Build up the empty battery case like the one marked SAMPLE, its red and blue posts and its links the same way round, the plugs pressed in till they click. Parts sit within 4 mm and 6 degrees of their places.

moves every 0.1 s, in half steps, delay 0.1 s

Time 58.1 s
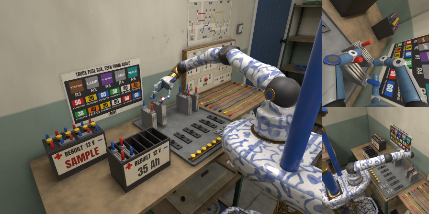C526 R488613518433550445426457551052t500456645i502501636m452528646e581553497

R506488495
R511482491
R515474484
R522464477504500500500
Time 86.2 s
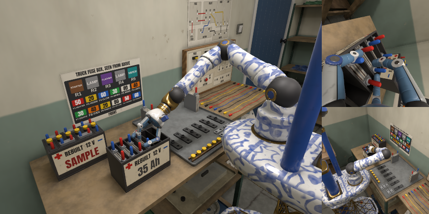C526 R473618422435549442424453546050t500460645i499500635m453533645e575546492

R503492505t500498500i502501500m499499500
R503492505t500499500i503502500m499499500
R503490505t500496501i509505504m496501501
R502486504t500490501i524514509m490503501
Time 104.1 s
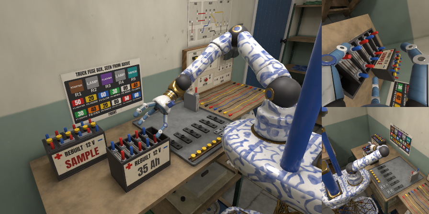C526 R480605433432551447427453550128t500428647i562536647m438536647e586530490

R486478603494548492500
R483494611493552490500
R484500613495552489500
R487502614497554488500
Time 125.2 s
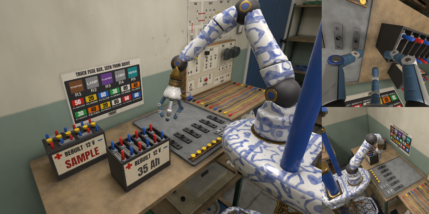C526 R506617462480596482412474459050t500462647i526515647m474515647e581505464

R517598523519480485500t500505499i489494497m509495497
R517598523519480485500t500502500i499499500m501500500
R515594524517482485500t500503499i496498499m504498499
R514578520515484489500t500511497i490494496m510494496
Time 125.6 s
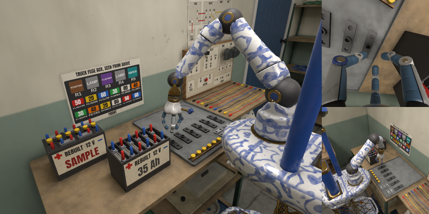C526 R509636468491599492417488446037t500470646i521512646m479512646e567514467

R511558515511488491500t500503501i502501501m498501501
R507532506t500500501
R503512501504498498500
hold
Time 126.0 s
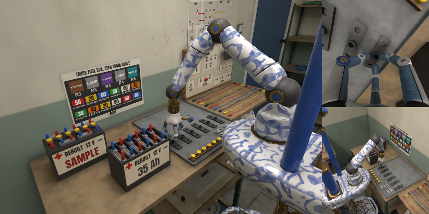C526 R512651472500600500423500437030t500475646i519511646m481511646e558521467

Ri502501500
hold
R501500502
R502500504 B499502500
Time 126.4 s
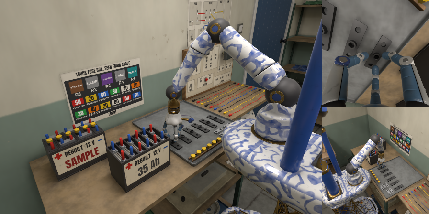C526 R512651472500600501423500436037t500473646i523513647m477513647e558521466

R503500507 B498503500
R502498510 B497504500
R504498514 B497505500
R505500515 B496507500
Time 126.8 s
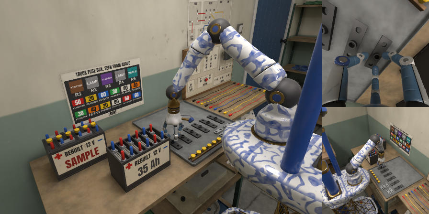C526 R512651472500600501423500436037t500473646i523513647m477513647e558521465

R506500517 B495508500
R507500519 B494509500
R508500523 B494510501
R509500524 B493511501
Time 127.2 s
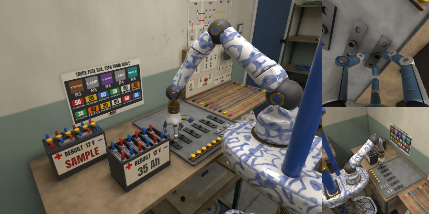C526 R512651472500600501423500436037t500473646i523513647m477513647e558522464

R507500525 B493511500
R508498527 B492512500
R511500533 B492513500
R511500528 B491513500
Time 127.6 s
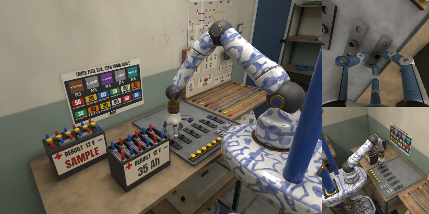C526 R512651472500600500423500436037t500473646i523513647m477513647e559523461

R510500531 B491513501
R511498533 B491514501
R510498531 B491514500
R511500533 B491515500
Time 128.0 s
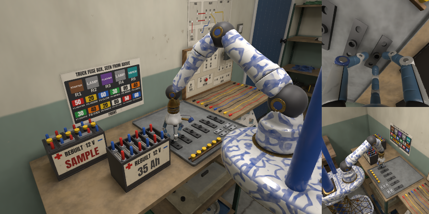C526 R512651472500600500423500436037t500473646i523513647m477513647e560524458

R510500531 B491514501
R510500531 B491514501
R512500530 B492513500
R509498529 B492512500
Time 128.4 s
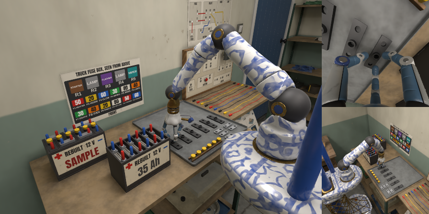C526 R512651472500600500423500436037t500473646i523513647m477513647e560525454

R509500529500502500500 B492512500
R509500524 B492512500
R507500525 B493511501
R508500523 B494510501
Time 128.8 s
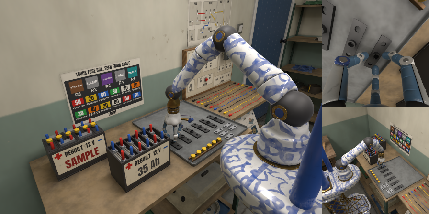C526 R512651472500600500423500437037t500473646i523513647m477513647e561527450

R507500521 B494509500
R506498517 B495508500
R505498515 B496507500
R502500514 B496506500
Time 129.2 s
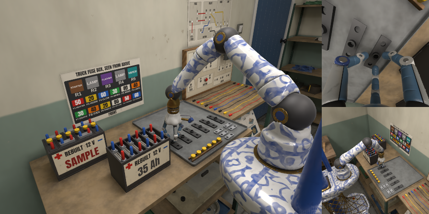C526 R512651471500600500423500437037t500473646i523513647m477513647e561528448

R502500510 B497505500
R503500507 B498503500
B499502500
hold
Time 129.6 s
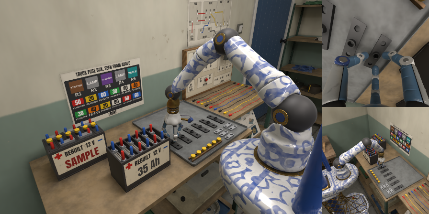C526 R512651472500600500423500437037t500473646i523513647m477513647e561529446

hold
hold
hold
R500514500
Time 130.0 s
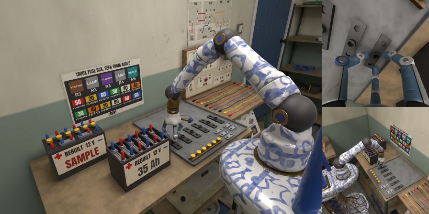C526 R512651472500600500423500437037t500473646i523513647m477513647e561529446

R500528500500498500500
R498532501
R498526501
R499514498
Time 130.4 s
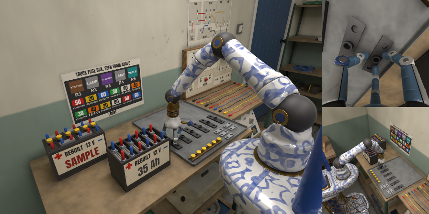C526 R512657472500600500423500436037t500473646i523513647m477513647e559532447

R502506499
R502506499m499501500
hold
Rt500503500i498500500m502499500
Rt500508500i494497500m507496500
Rt500512500i491495500m510495500
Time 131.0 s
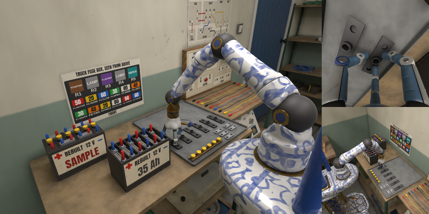C526 R512657472500600500423500436037t500474646i523513646m477513646e559533447

Rt500512500i501501500m510495500
Rt500505500i501501500m507496500
Rt500502498i495498498m504497498
Rt500508494i486492494m511493493
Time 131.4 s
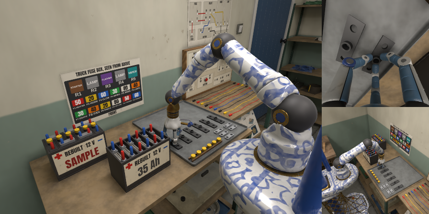C526 R511657472500600501423500436021t500484647i520511646m485509646e559533447

Rt500514491i480488490m516490489
hold
Ri485491492
Rm514491492
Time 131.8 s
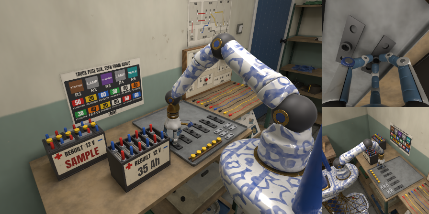C526 R512658472500600500423500436015t500485645i515509644m488507644e559533447

R500498500
R500492500
R500486500
R500480500
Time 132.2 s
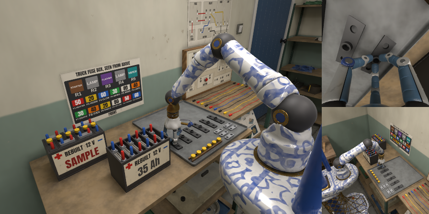C526 R512657472500600500423500436015t500485645i515509644m487507644e559533447

R500472500
R499464498
R499452498t500512494i485490492m513491492
R496440495
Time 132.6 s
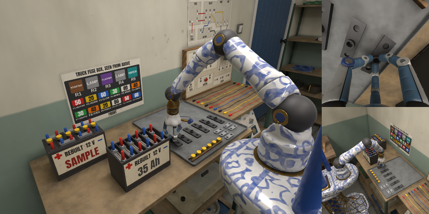C526 R512651471500600501423500436015t500485645i515509644m487507644e561529446

R488424488
R482410480
R476406471
R472408469
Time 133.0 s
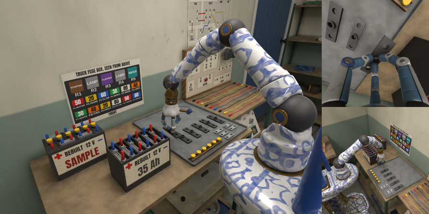C526 R510638470500600501423500436015t500485645i515509645m487506644e564519440

R468412464t500513493i486489491
R463418458
R454432448501498502500
R443446438
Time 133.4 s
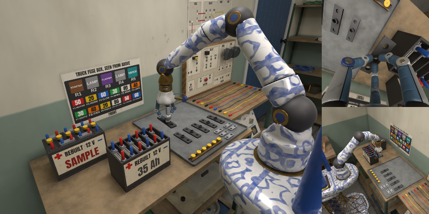C526 R502616461500600501423501436015t500485645i515508645m487506644e565510432

R436466433
R434486429
R433498425
R433502425501500502500
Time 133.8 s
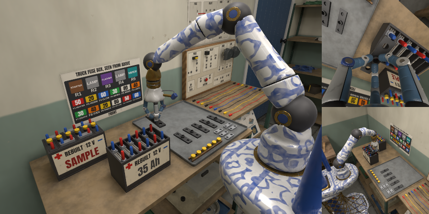C526 R489608447499600502424500436015t500485645i515508645m487506644e559508425

R433502425
R433504425501500502500
R433504425
R433504425502500504500i486488491m513492492
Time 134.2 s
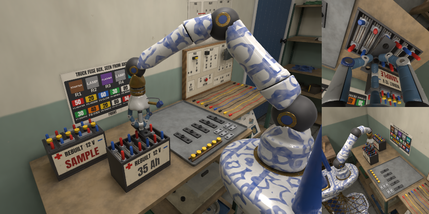C526 R474609431499600502424501436015t500485645i515508645m487506644e548512419

R433504425e450530472
R433502427e449534471
R446502441503500501500e458528471
R460502457
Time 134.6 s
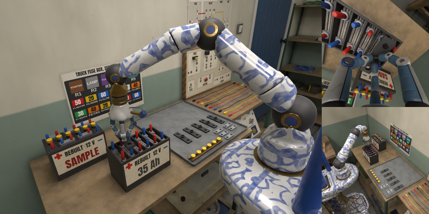C526 R459610415498600503423500436015t500485645i515508645m487506644e536518413

R478502477
hold
Rm512491492
hold
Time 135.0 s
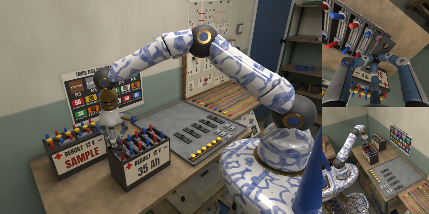C526 R453610409498600505423501436015t500485645i515508645m487506644e532522409

hold
hold
R502498499
R501498497i486487490m512492493
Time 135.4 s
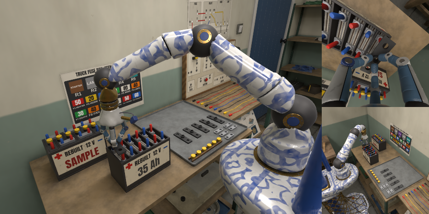C526 R453610409497600504423501436015t500485645i515508645m487505644e532522410

hold
R500500500
hold
hold
R498500510495494494500
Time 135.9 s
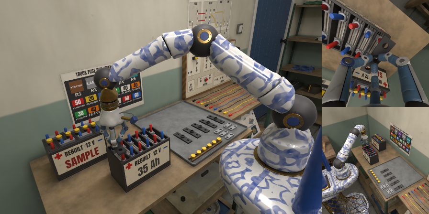C526 R453610408497600504423501436015t500484645i515507644m487505644e532521409

R498502519492488488500
R498506514496490491500
R500508504
R502510499t499514493m511492494
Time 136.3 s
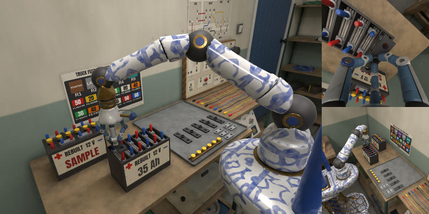C526 R453611411503600501427503431015t500484645i515507644m487505644e530526411

R500512500
R500514500
R500512500
R500508500
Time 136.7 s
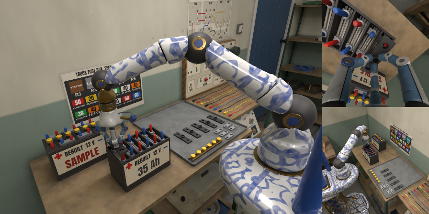C526 R453614411503600501428503431015t500484645i515507644m487505644e529527411

hold
hold
hold
R500512500
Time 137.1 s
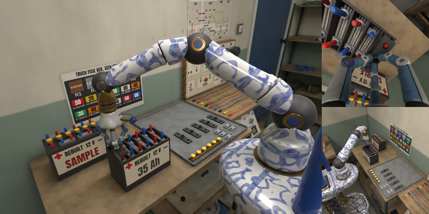C526 R453615411503600501428503431015t500484645i515507644m487505645e529528411

R500524500
R500526500
R502522499
R500518500
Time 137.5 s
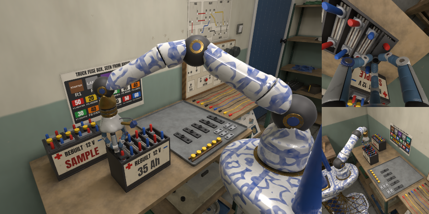C526 R453620411503600501428503431015t500484645i515507644m487505645e528529412

R501514502
Rt499515492m509492494
hold
hold
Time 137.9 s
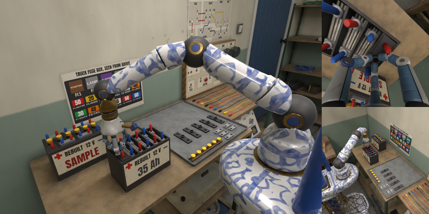C526 R453622411503600501428503431015t500484646i516507644m488505644e527530412

R498502501t500508496i492494495m505496497
Rt500500501i499500500m501500500
Rt500499500i501500500m499501500
Rt500498500i501500500m498501500
Rt500497500i502500500m498501500
Rt500497500i502501500m497501500
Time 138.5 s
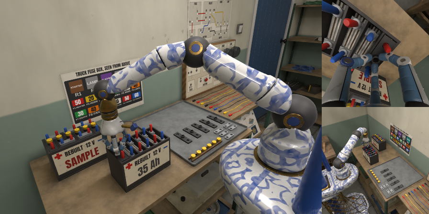C526 R453622411503600501428503431018t500483646i517508645m486506644e527530412

Rt500493500i506504501m493505501
Rt500491501i507505502m491507502
Rt500489502i508506502m490508503
Rt500494502i507506503m491507503
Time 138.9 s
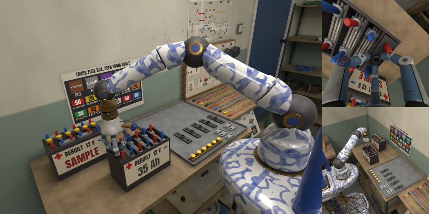C526 R453622411503600501428503431030t500476646i521511645m482510644e527530412

R500494500t500500501i506506503m492506503
R500478500498500501500i505505502
R499460498499500503500i502502501m496503502
R502450499500500504500i497497500m502498500
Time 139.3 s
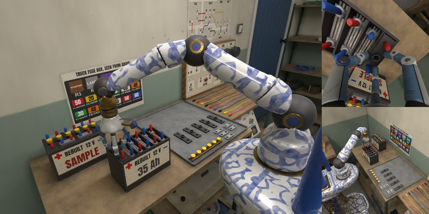C526 R453618411502600501428502431043t500474647i527517648m474516647e528529412

R503460501i495496499m504497499
Ri495496499m505497499
R500496500m503498499
hold
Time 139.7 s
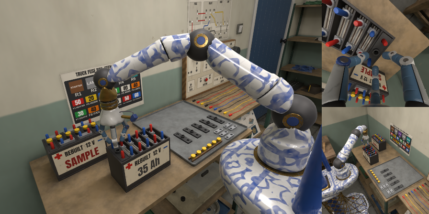C526 R453612411501600501428501431037t500474647i523513647m477513647e531525412

hold
R521498521t500499500i501501500m499500500
R542498544
R562498562499502503500
R570498571
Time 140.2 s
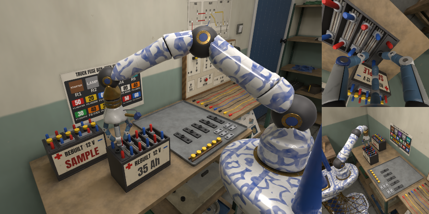C526 R458612415501600501428501431037t500474647i523513647m477513647e534522414

R574496574500502500500
R575496576
R577498577499502498500
R575498578
